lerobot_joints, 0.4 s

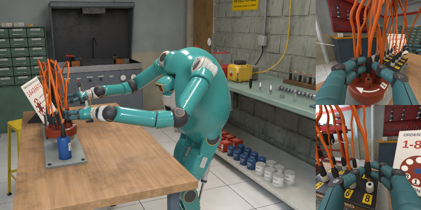R joints 44 46 -32 91 -4 -24 148, 700 -221 155, 96 25 -11, 26 -97 2, 10, tips 0 -15 145, 12 12 146, -12 12 146. L joints 50 41 -23 75 109 -28 31, 700 159 183, 71 -70 -10, -70 -71 -1, 10, tips 0 15 145, 12 -12 146, -12 -12 146. Torso joints 472. Base. Camera 816 1705 595, -33 -91 -25, -94 35 -1
{"right_j1.pos": 43.6, "right_j2.pos": 45.6, "right_j3.pos": -31.7, "right_j4.pos": 91.1, "right_j5.pos": -4.2, "right_j6.pos": -23.9, "right_j7.pos": 147.7, "right_grip.pos": 8, "right_thumb_x.pos": 0.0, "right_thumb_y.pos": -15.2, "right_thumb_z.pos": 144.9, "right_index_x.pos": 11.5, "right_index_y.pos": 12.1, "right_index_z.pos": 146.0, "right_middle_x.pos": -11.5, "right_middle_y.pos": 11.8, "right_middle_z.pos": 145.8, "left_j1.pos": 49.9, "left_j2.pos": 41.2, "left_j3.pos": -23.0, "left_j4.pos": 74.5, "left_j5.pos": 109.3, "left_j6.pos": -28.1, "left_j7.pos": 31.1, "left_grip.pos": 8, "left_thumb_x.pos": 0.0, "left_thumb_y.pos": 15.0, "left_thumb_z.pos": 144.9, "left_index_x.pos": 11.5, "left_index_y.pos": -12.4, "left_index_z.pos": 146.3, "left_middle_x.pos": -11.5, "left_middle_y.pos": -11.8, "left_middle_z.pos": 145.9, "t1.pos": 471.5, "forward.pos": 0.0, "left.pos": 0.0, "turn_left.pos": 0.0}

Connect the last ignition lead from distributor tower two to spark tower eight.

{"right_j1.pos": 42.3, "right_j2.pos": 43.9, "right_j3.pos": -30.6, "right_j4.pos": 89.4, "right_j5.pos": -5.7, "right_j6.pos": -22.6, "right_j7.pos": 147.5, "right_grip.pos": 0, "right_thumb_x.pos": 0.0, "right_thumb_y.pos": 2.5, "right_thumb_z.pos": 137.3, "right_index_x.pos": 11.5, "right_index_y.pos": -3.7, "right_index_z.pos": 139.0, "right_middle_x.pos": -11.5, "right_middle_y.pos": -2.2, "right_middle_z.pos": 139.7, "left_j1.pos": 49.3, "left_j2.pos": 40.4, "left_j3.pos": -23.0, "left_j4.pos": 73.8, "left_j5.pos": 108.9, "left_j6.pos": -28.3, "left_j7.pos": 29.6, "left_grip.pos": 0, "left_thumb_x.pos": 0.0, "left_thumb_y.pos": -3.8, "left_thumb_z.pos": 136.3, "left_index_x.pos": 11.5, "left_index_y.pos": 3.6, "left_index_z.pos": 139.2, "left_middle_x.pos": -11.5, "left_middle_y.pos": 3.7, "left_middle_z.pos": 138.9, "t1.pos": 471.6, "forward.pos": 0.0, "left.pos": 0.1, "turn_left.pos": 0.0}
